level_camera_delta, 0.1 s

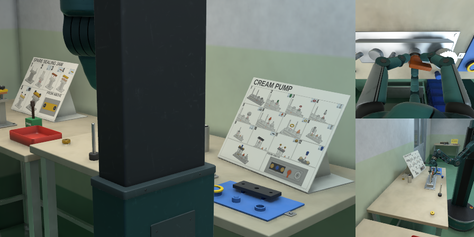R -7 456 1687, 0 100 0, 23 0 -97, 27, tips 0 -20 152, 20 11 152, -19 11 152. Base. Camera 1397, 0 22 98, 100 0 0

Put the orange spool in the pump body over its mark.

R500505500500500500485t500507497i490495496m511495495 B500500500
